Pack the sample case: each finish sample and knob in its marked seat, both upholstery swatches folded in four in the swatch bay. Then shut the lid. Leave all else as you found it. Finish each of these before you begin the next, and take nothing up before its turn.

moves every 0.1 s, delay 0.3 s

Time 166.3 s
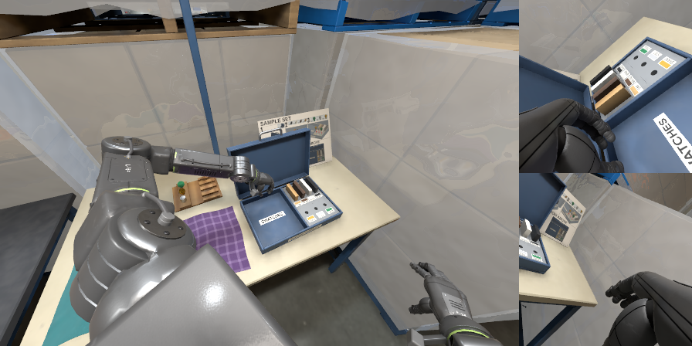C544 R593624275518592535537461584080t513490603i518589604m503590605r489590602l476588586e576619170 L503642362499600502416501445021t513478605i520444605m506444605r491467555l482467549e418567329 E543544

L434500489499492500500
L434502501499492500500
L434505512499492500500
L436506520499492500500
L437507525499492500500
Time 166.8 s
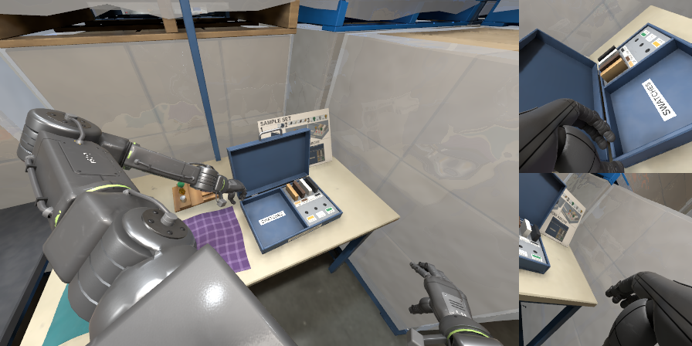C544 R593624275518592535537461584080t513490603i518589604m503590605r489590602l476588586e576619170 L475640353499600502424501435021t513478605i520444605m506444605r491466555l482467550e405547317 E543544

L438507527500492500500
L438506528500493500500
L439506528500493501500
L439506528500494501500
L439507528500494501500
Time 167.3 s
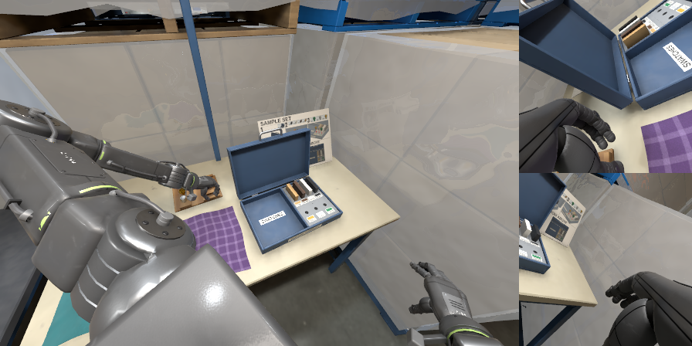C544 R593624275518592535537461584080t513490603i518589604m503590605r489590602l476588586e576619170 L448643362500600500432500427021t513478605i520444605m506444605r491466555l482467550e401542310 E543544

L440508528501494500500
L444511525501495500500
L455513521501496500500
L468514514
L482509508
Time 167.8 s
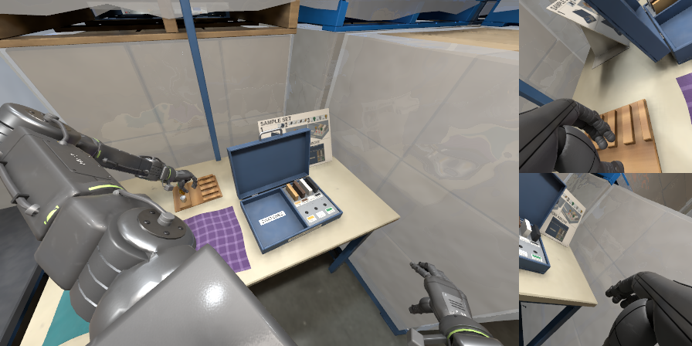C544 R593624275518592535537461584080t513490603i518589604m503590605r489590602l476588586e576619170 L421647375500600500439500421021t513478605i520444605m506444605r491466555l482467550e402545313 E543544

L493504503
hold
hold
hold
hold
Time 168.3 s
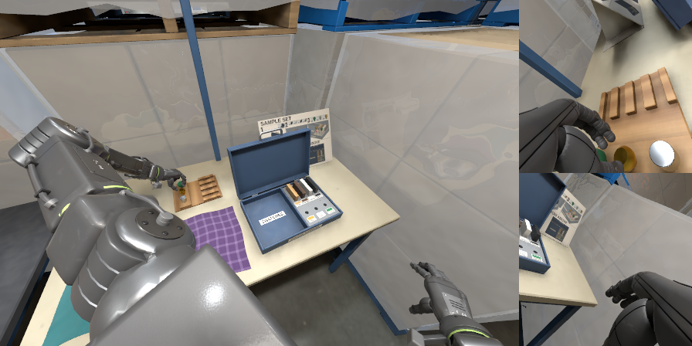C544 R593624275518592535537461584080t513490603i518589604m503590605r489590602l476588586e576619169 L408651381501600500442501419021t513478605i520444605m506444605r491466555l482467550e405552317 E543544

hold
Lt500504500i500496500m500496500
Lt500510500i500490500m500490500
Lt500510500i500490500m500490500
hold
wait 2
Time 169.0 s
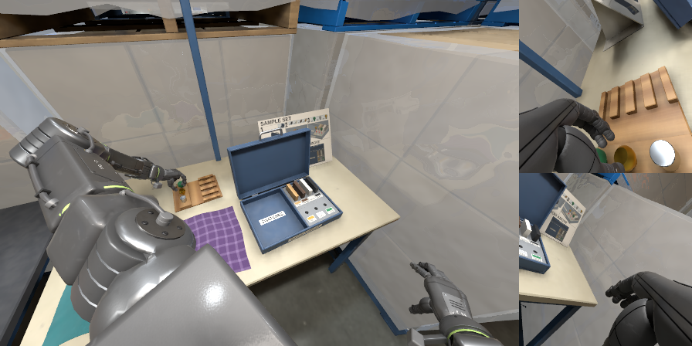C544 R593624275518592535537461584080t513490603i518589604m503590605r489590602l476588586e576619170 L408652381500600500442500419029t512482605i520440605m506440605r491466555l482467550e405552317 E543544

L500501499
L500507500
L501512500
L501514500
L501514500
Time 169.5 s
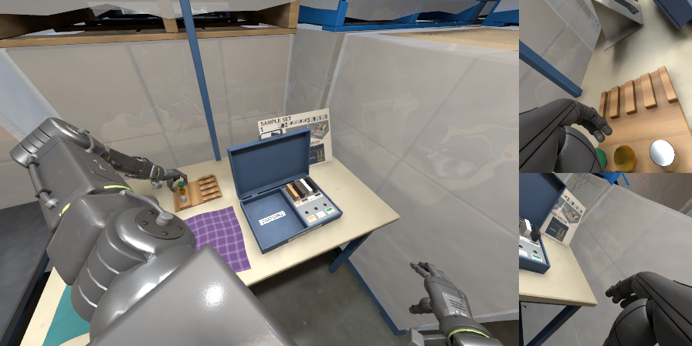C544 R593624275518592535537461584080t513490603i518589604m503590605r489590602l476588586e576619170 L408652382500600500442500419042t512488605i520433605m506433605r491466555l482467550e405552317 E543544

L500512500
L500510499
L500506499
hold
hold
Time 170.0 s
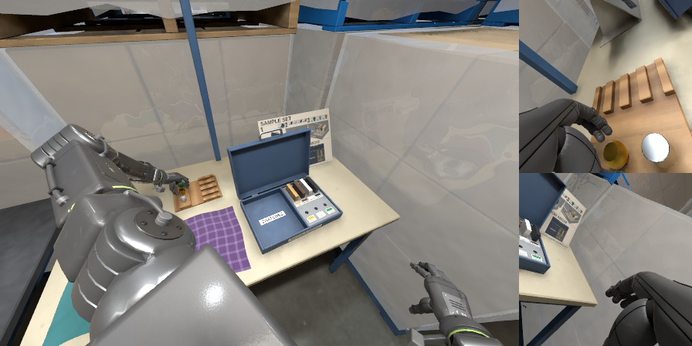C544 R593624275518592535537461584080t513490603i518589604m503590605r489590602l476588586e576619170 L408658382500600500442500419042t512488605i520433605m506433605r491466555l482467550e407557319 E543544

hold
Lt500498500i500501500m500501500
Lt500494500i500505500m500505500
hold
Lt500495500i500505500m500505500
Lt500496500i500504500m500505500
Lt500496500i500504500m500505500
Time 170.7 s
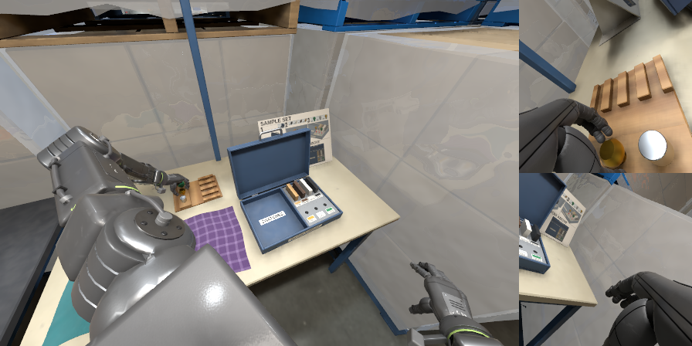C544 R593624275518592535537461584080t513490603i518589604m503590605r489590602l476588586e576619170 L408659382500600500442500419036t512485605i520436605m506436605r491466555l482467550e408558320 E543544

Lt500496500i500504500m500505500
Lt500495500i500504500m500505500
Lt500500499i500502500m499500500
Lt500495499i500501500m499501499
Lt501490497i500503499m500503498r500500498l500500498
Lt501486497i499504499m500505498
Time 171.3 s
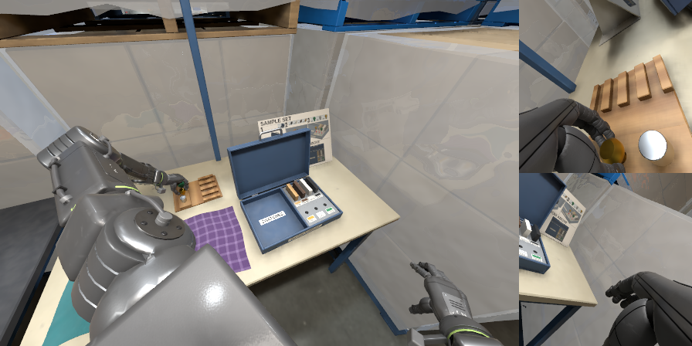C544 R593624275518592535537461584080t513490603i518589604m503590605r489590602l476588586e576619170 L408659382500600500442500419025t513480605i520442605m506443605r491466555l482467550e408558320 E543544

Lt501488497i499505498r500500497
Li499506499m500506499l501500498
Lr500500498
Lr500500498l501500498
Lm500506498r500500498l500500498
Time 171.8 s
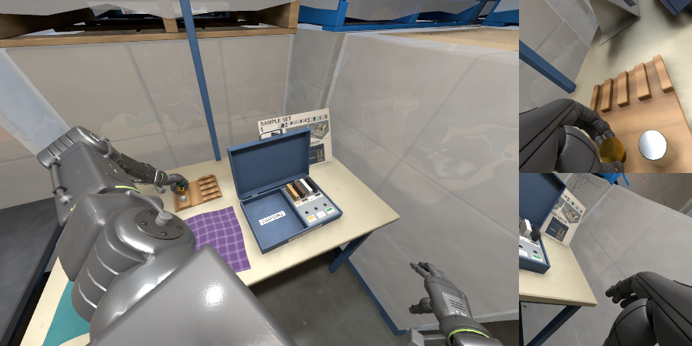C544 R593624275518592535537461584080t513490603i518589604m503590605r489590602l476588586e576619170 L408659382500600500442500419023t513478604i520442605m505443605r491466553l482467548e408558320 E543544

hold
Lr500500498l500500498
L500495498
L500483498
L505472496r500499499l500499499
L520467489
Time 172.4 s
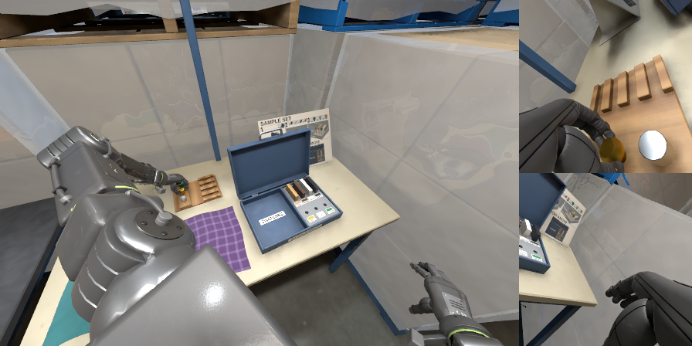C544 R593624275518592535537461584080t513490603i518589604m503590605r489590602l476588586e576619170 L408659382500600500442500419022t513478604i520442605m505444605r492467550l482467545e408558320 E543544

L537469481500501500500
L552477474
L560484471500502500500i499506498r500499499l500499499
L563491469500502500500
L564493468500503499500
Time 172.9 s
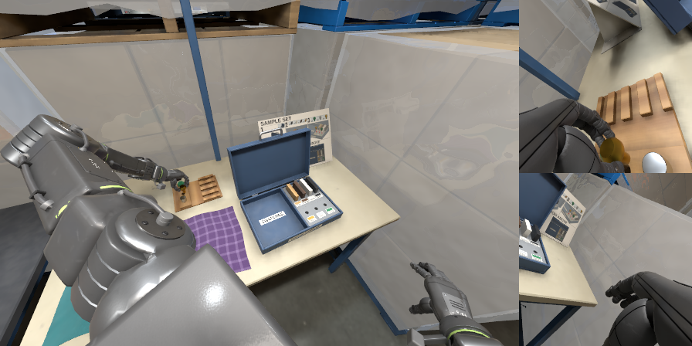C544 R593624275518592535537461584080t513490603i518589604m503590605r489590602l476588586e576619169 L414650379500600500442500419022t513478604i520442605m505444605r492466548l482466543e404549315 E543544

L564494467500503499500
L563494467500503499500r499499499
L564494468499503500500e501507504
L564495469499503500500
L565495470500503500500
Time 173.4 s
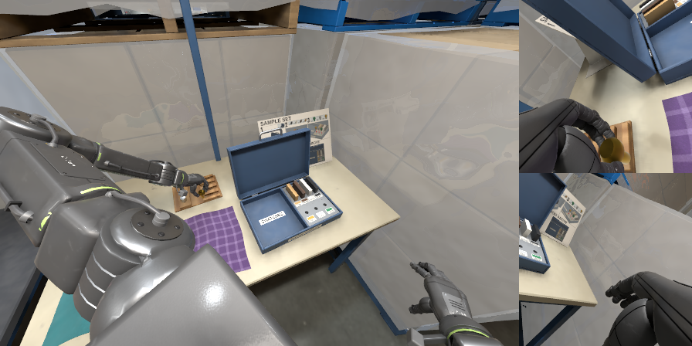C544 R593624275518592535537461584080t513490603i518589604m503590605r489590602l476588586e576619170 L440645366500600501439500420022t513478604i520442605m505444605r492465547l482465543e400544309 E543544

L566496474500503499500
L567497480500503499500
L568499488500503499500
L570500494500503499500
L570501498500503499500
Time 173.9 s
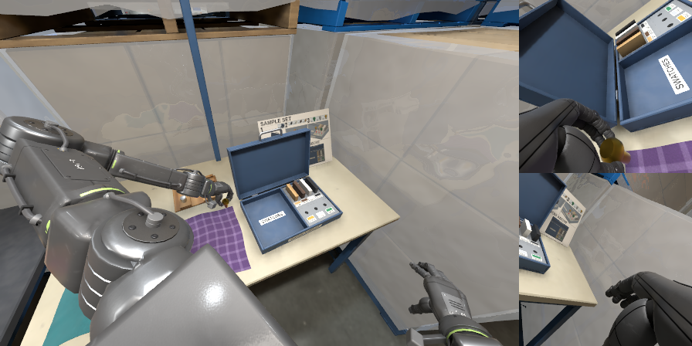C544 R593625275518592535537461584080t513490603i518589604m503590605r489590602l476588586e576619170 L468644354499600500436500423022t513478604i520442605m505444605r491464547l482465542e402550313 E543544

L570501500500503500500
L570502500500503500500
L570502500500503500500
L571502500500503499500
L570502501
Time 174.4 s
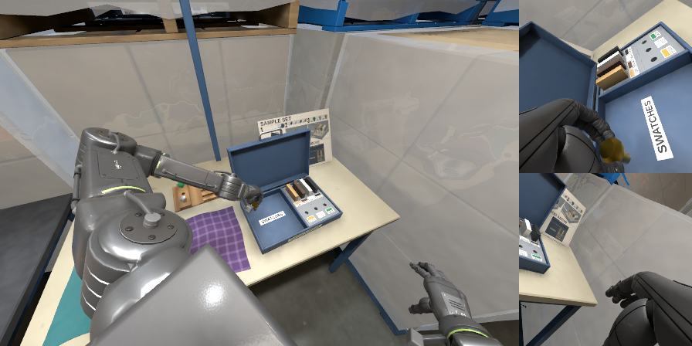C544 R593625275518592535537461584080t513490603i518589604m503590605r489590602l476588586e576619170 L498645351500600500433500426022t513478604i520442605m505444605r491464547l482465542e416563328 E543544

L570503501501502499500e561522518
L569504501501502500500e564519514
L565507501501502500500e561517509
L554511500e553515504
L538512500
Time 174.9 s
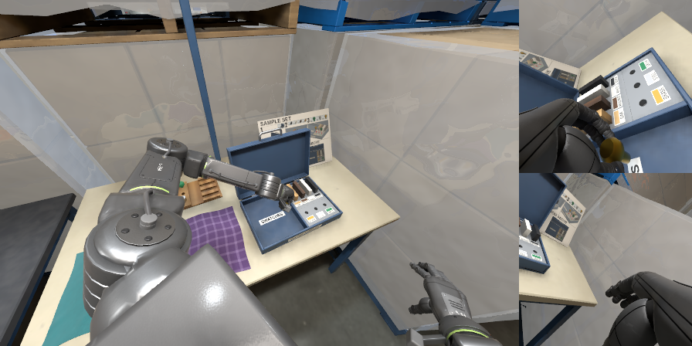C544 R593625275518592535537461584080t513490603i518589604m503590605r489590602l476588586e575619169 L528646352500600499430499428022t513478604i520442605m505444605r491464547l482465542e440576339 E543544

L521509500
hold
hold
hold
hold
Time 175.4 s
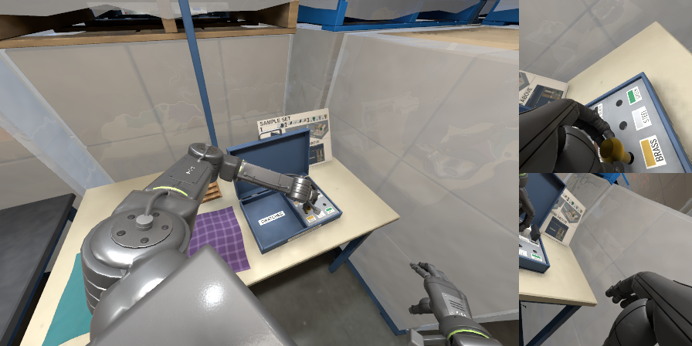C544 R592625275518592535537461584080t513490603i518589604m503590605r489590602l476588586e575619169 L549651352499600500429499430022t513478604i520442605m505444605r491464547l482465542e461582341 E543544

hold
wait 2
L498501499502501499500
L497503499504501498500
L497505499
L498506499
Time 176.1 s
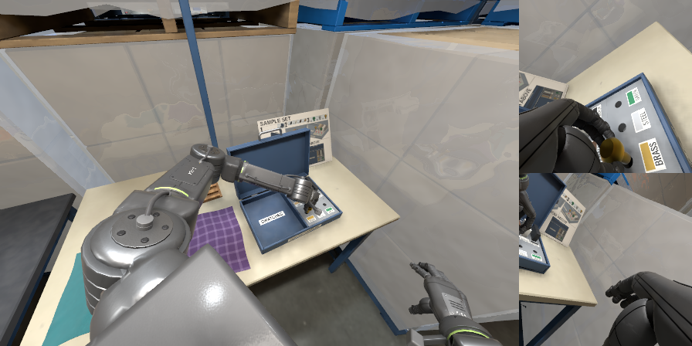C544 R592624275518592535537461584080t513490603i518589604m503590605r489590602l476588586e575619169 L550651352500600500429500430022t513478604i520442605m505444605r491464547l482465542e461582340 E543544

L499507499
L499507499
L500506499
L500506499
L500506499
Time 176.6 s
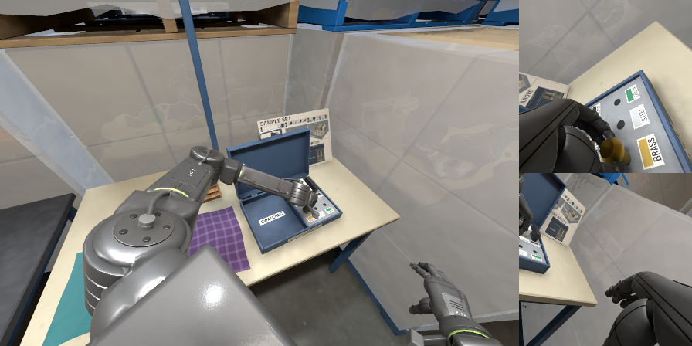C544 R592624275518592535537461584080t513490603i518589604m503590605r489590602l476588586e575619169 L549654352502600503428504430022t513478604i520442605m505444605r491464547l482465542e461584340 E543544

L499506499
hold
hold
hold
Lt501494499i500504499m500504498
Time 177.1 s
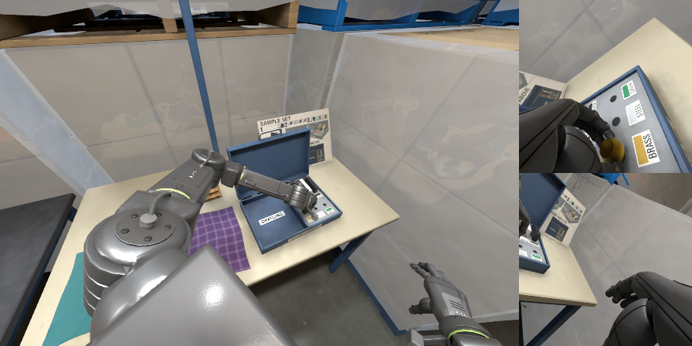C544 R592624275518592535537461584080t513490603i518589604m503590605r489590602l476588586e575619169 L549657352502600504428504430022t513478604i520442605m505444605r491464547l482465542e461585339 E543544

L500500499t500499500i500501500m500501500
Lt500501500i500499500m500499500
Lt500501500i500498500m500498500
Lt500502500i500497500m500498500
L499500499t500502500i500497500m500497500
Lt500506500i500495500m500493500r500501502l500501502
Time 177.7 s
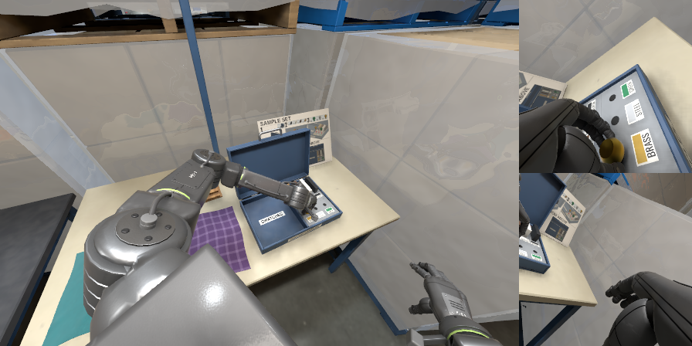C544 R593624275518592535537461584080t513490603i518589604m503590605r489590602l476588586e575619170 L549657352502600504428504430024t513480604i520442605m505443605r491464547l482465542e461586339 E543544

Lt500505500r500501503
Lr501503504l501502505
Lr500501505l501501503
L499494499
L496482500r500499503l500500501
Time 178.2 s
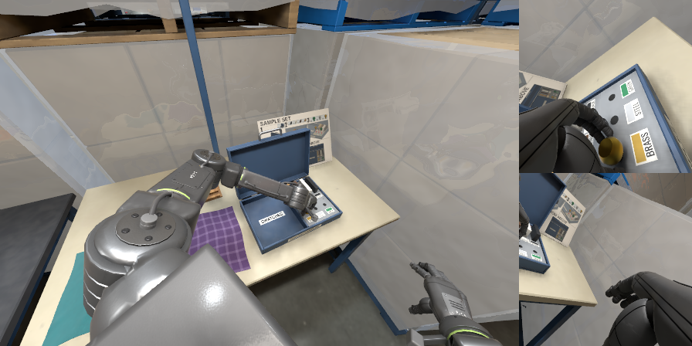C544 R592624275518592535537461584080t513490603i518589604m503590605r489590602l476588586e575619170 L549657352502600503428504430037t513485604i520436605m505436605r491465549l481466544e461586339 E543544

L487473500500499500500r500500502l500500501
L468472499r500500502l500500501
L450478498500499500500l500500501
L436486497500498500500l500500501
L431493497l500500501e441477490
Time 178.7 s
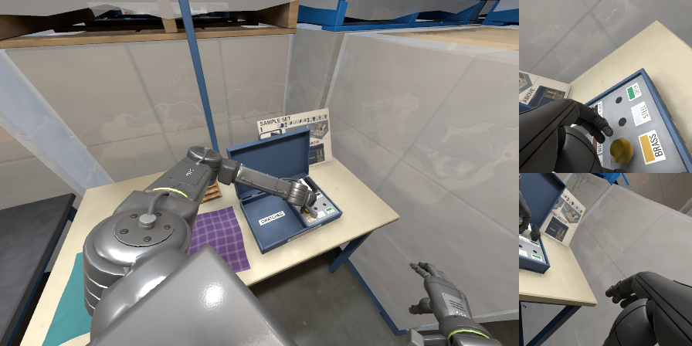C544 R592625275518592535537461584080t513490603i518589604m503590605r489590602l476588586e575619169 L547651352502600504429504430038t513486604i520435605m505435605r492466554l482467548e459583340 E543544

L429497496499498501500
L429498496499497501500l501500501
L429498495
L428498495499497501500
L429498495499497500500
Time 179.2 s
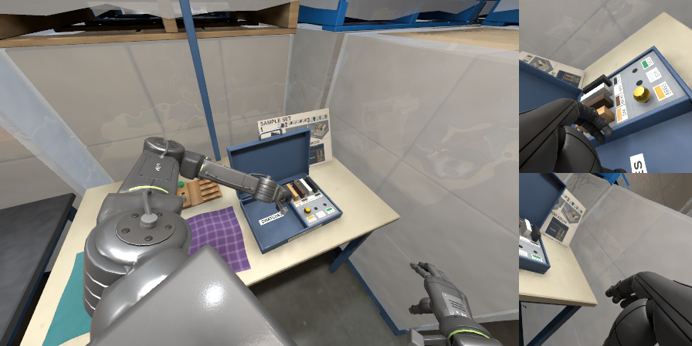C544 R593624275518592535537461584080t513490603i518589604m503590605r489590602l476588586e576619169 L520646352502600504431504428038t513486604i520435605m505435605r491466555l482467549e436574337 E543544

L429498496499497500500
L429499497499497501500
L430499500499497501500
L431499505499497501500
L431500511499497501500
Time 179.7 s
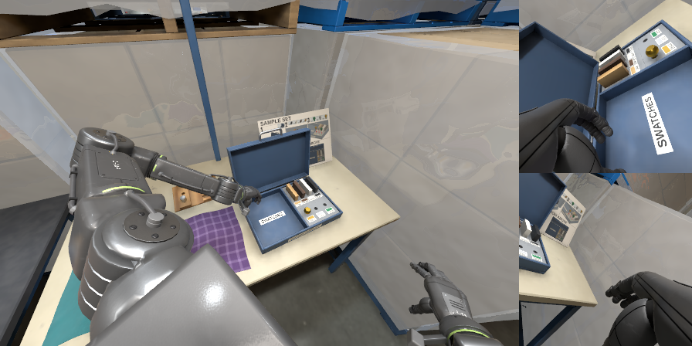C544 R593624275518592535537461584080t513490603i518589604m503590605r489590602l476588586e576619170 L489646351502600503434503425038t513486604i520435605m505435605r491466555l482467550e413561326 E543544

L431501515499497501500
L432502518499497500500
L432502519499497500500
L433502520500497500500
L432502520500497501500
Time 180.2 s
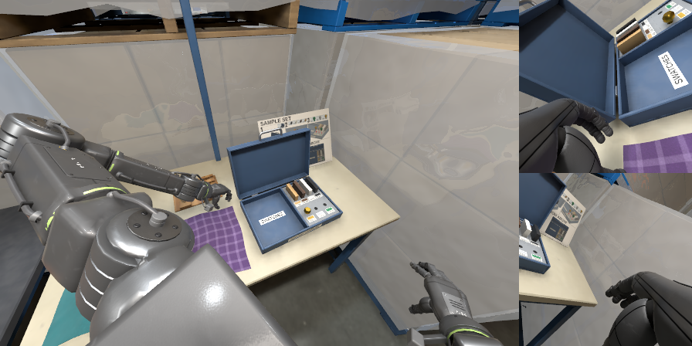C544 R593624276518592535537461584080t513490603i518589604m503590605r489590602l476588586e576619170 L460646355500600501437501422038t513486604i520435605m505435605r491466555l482467550e402548313 E543544

L433503520
L434504520500498501500
L439507519500498501500
L451511515
L465512511
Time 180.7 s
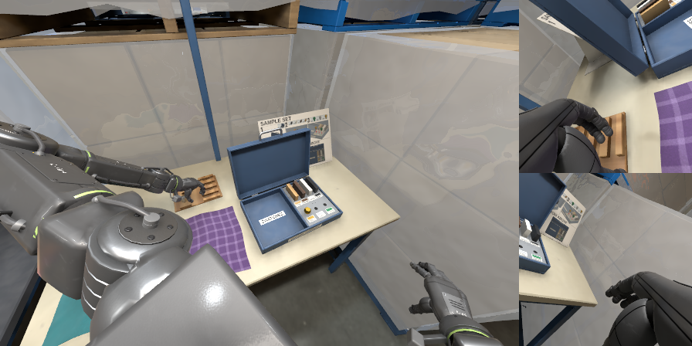C544 R593624276518592535537461584080t513490603i518589604m503590605r489590602l476588586e576619170 L430648364501600501440501420038t513486604i520435605m505435605r491466555l482467550e397546305 E543544

L482508505500499501500
hold
L499500499
L500499499
hold
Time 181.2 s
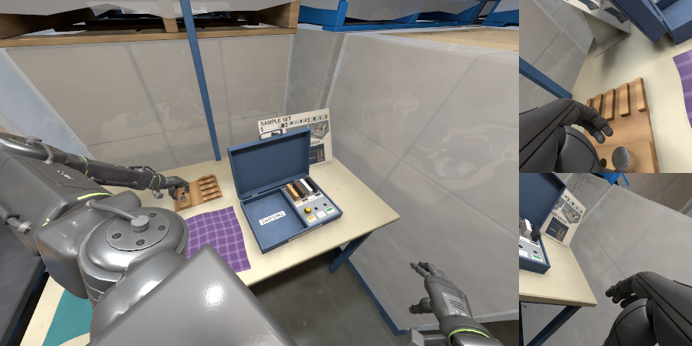C544 R593624275518592535537461584080t513490603i518589604m503590605r489590602l476588586e576619170 L414652370500600500442500419038t513486604i520435605m505435605r491466555l482467550e397552304 E543544

Lt500501500i500499500
L500504499
L500510499
L501514499
L501514499
L500512499
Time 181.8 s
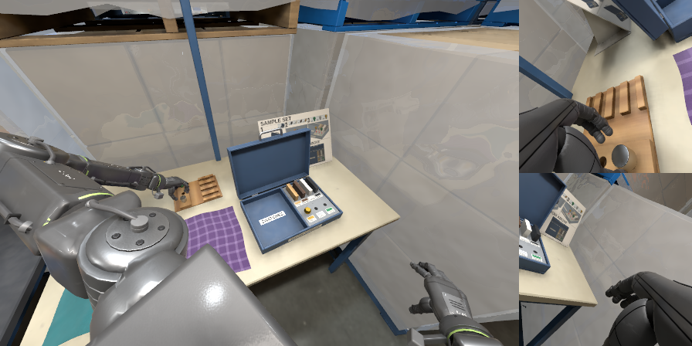C544 R593624275518592535537461584080t513490603i518589604m503590605r489590602l476588586e576619170 L413653370500600500442500418039t512487604i520435605m505435605r491466555l482467550e397552305 E543544

L500510499
L501507499
hold
L500501499
hold
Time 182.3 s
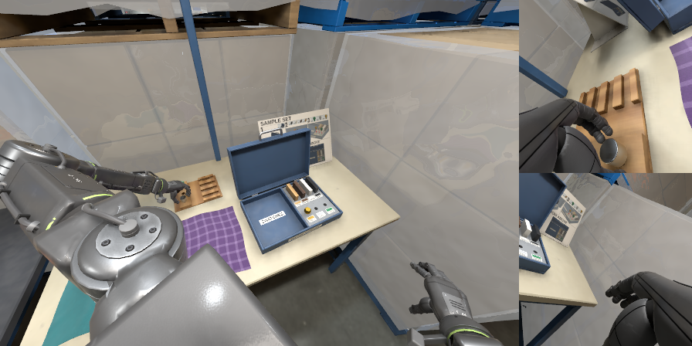C544 R593624275518592535537461584080t513490603i518589604m503590605r489590602l476588586e576619170 L413658370500600500442500419039t512487604i520434605m505435605r491466555l482467550e397557306 E543544

hold
Lt500498500i500501500m500502500
Lt500495500i500505500m500505500
Lm500505500
Lt500495500i500505500m500505500
Lt500496500i500504500m500505500
Lt500496500i500504500m500505500
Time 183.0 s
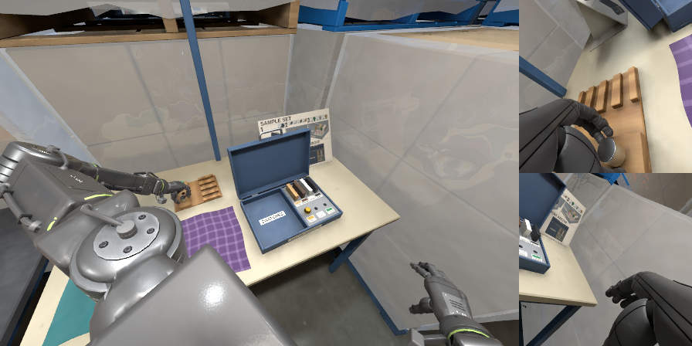C544 R593624275518592535537461584080t513490603i518589604m503590605r489590602l476588586e576619170 L413659370500600500442500419034t513484604i520437605m505438605r491466555l482467550e398558307 E543544

Lt500496500i500504500m500505500
Lt500496500i500504500m500505500
Lt500501500i500504500m500501500
Lt500501500i500502500
Lt500494499m500503499
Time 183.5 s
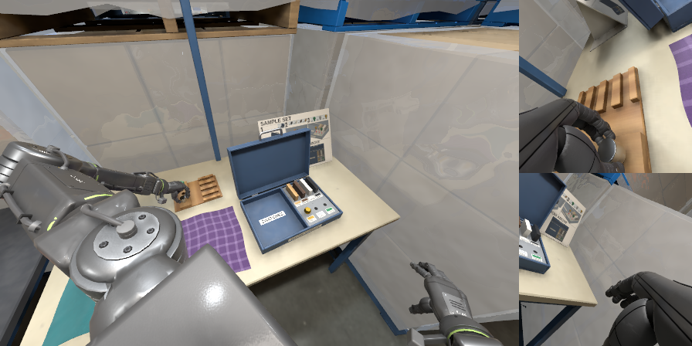C544 R593624275518592535537461584080t513490603i518589604m503590605r489590602l476588586e576619170 L413659370500600500442500419022t513479605i520444605m505445606r491466555l482467550e398558307 E543544

Lt501488497i499502499m500505498r500500498l500500499
Ll500500498
Lt501490498i499504499m500505498r500500497
Lm500506498l501500498
Lr500500498l501500498
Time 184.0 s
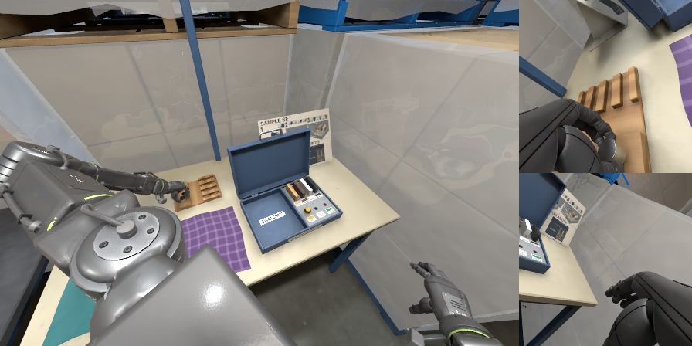C544 R593624275518592535537461584080t513490603i518589604m503590605r489590602l476588586e576619170 L413659370500600500442500419020t513478604i520445605m505446605r491466554l482467549e398558307 E543544

Lr500500498
Lr500500498l500500498
Lt500490498r500500498
L500494499i499505499r500500498l500500498
L500483499t501489497r500499498
L506472497m499506498l500499499
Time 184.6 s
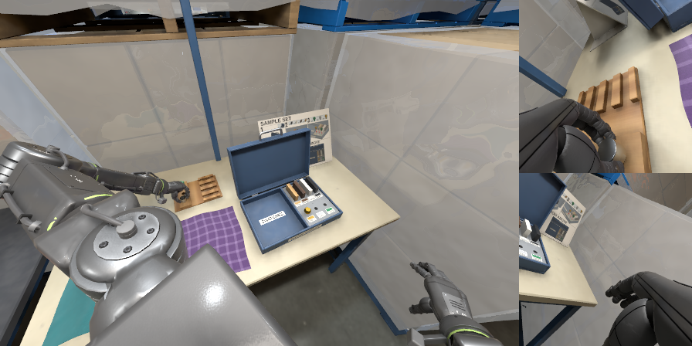C544 R593624275518592535537461584080t513490603i518589604m503590605r489590602l476588586e576619170 L413659370500600500442500419020t513478605i520445605m506446605r492466551l482467545e398558307 E543544

L521467492r500499498l500499499
L537469487t501488497
L552477483i500506498m500507497r500499499l500499499
L559485481
L563490480
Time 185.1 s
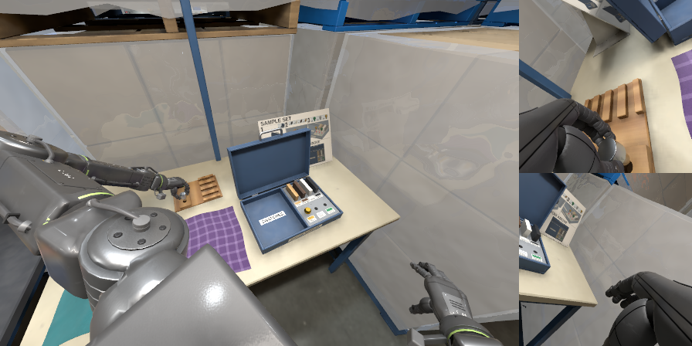C544 R593624275518592535537461584080t513490603i518589604m503590605r489590602l476588586e576619170 L417651369499600500442500418019t513477604i520445605m505446606r492465548l482466543e397551305 E543544

L564492479
L564493479
L564493479
L564493479
L564493480
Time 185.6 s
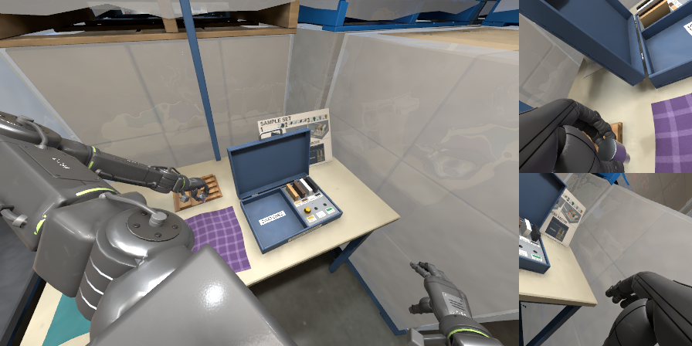C544 R593624275518592535537461584080t513490603i518589604m503590605r489590602l476588586e576619170 L442645361499600500442500418019t513477604i521445605m505446605r492465547l482465543e399543306 E543544

L565494482
L565495486
L566496492500500499500
L566497498
L567498502
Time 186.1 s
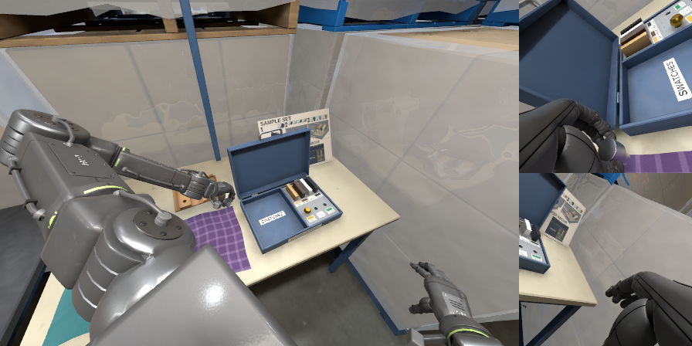C544 R593624275518592535537461584080t513490603i518589604m503590605r489590602l476588586e576619170 L470643353499600500442500418019t513478604i521445605m505446605r492465547l482465543e404547315 E543544

L567499505
L567499506
L566499506
L566498506e553531524
L566499506
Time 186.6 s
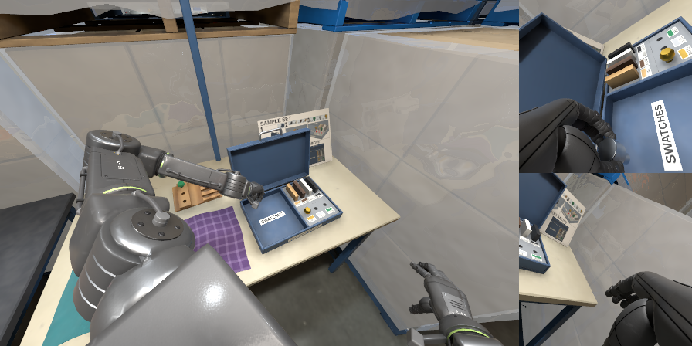C544 R593624275518592535537461584080t513490603i518589604m503590605r489590602l476588586e576619170 L499642353500600500442500418019t513478604i521445605m505446605r492465547l482465543e416564327 E543544

L567499507
L567500507
L567501507
L565503505
L564508502
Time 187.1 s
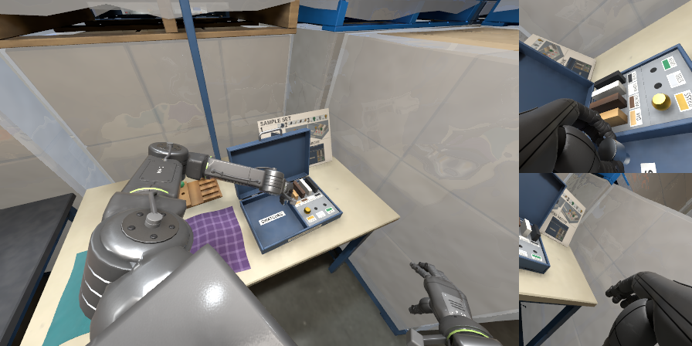C544 R593624275518592535537461584080t513490603i518589604m503590605r489590602l476588586e576619170 L528643356499600500442500418019t513478604i521445605m505446605r492465547l482465543e438578337 E543544

L557513499
L545518497e547513494
L530518496
L515513497
hold
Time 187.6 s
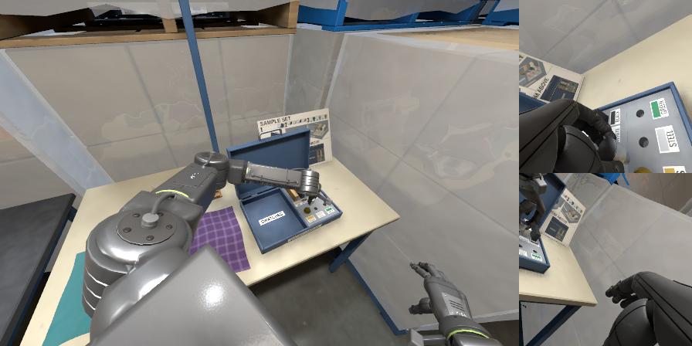C544 R592624275518592535537461584080t513490603i518589604m503590605r489590602l476588586e575619169 L555646358499600500442499418019t513478604i521445605m505446605r492465547l482465543e464587339 E543544

hold
Li498506498m500506498r500499499
hold
hold
hold
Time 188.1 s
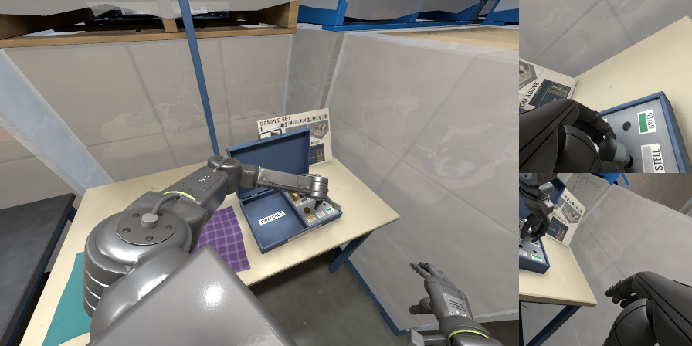C544 R592624275518592535537461584080t513490603i518589604m503590605r489590602l476588586e575619169 L561651357500600500442500418019t513478604i521445605m505446605r492465547l482465543e473589337 E543544

hold
L498502500499500500500
L498504500
L499506500
L499506499
L499506499
